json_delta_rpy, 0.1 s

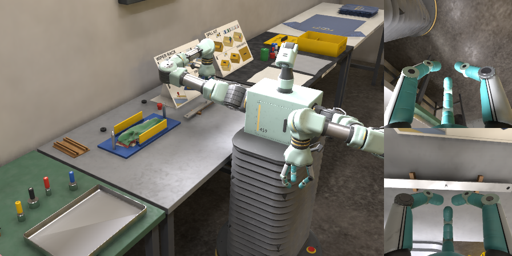R -201 -530 921, 0 0 -100, -89 45 0, 17, tips 0 -18 132, 14 8 132, -13 8 131. L 405 220 971, 0 0 -100, 0 100 0, 31, tips 0 23 147, 20 -12 147, -21 -12 146. Base. Camera 1580 598 1822, -73 -50 -48, -57 82 0

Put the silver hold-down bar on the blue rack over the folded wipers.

{"right": {"position": {"x": 0.4, "y": 0.0, "z": -6.3}, "grip": 0.14}, "left": {"position": {"x": 0.3, "y": 0.0, "z": -0.2}}}
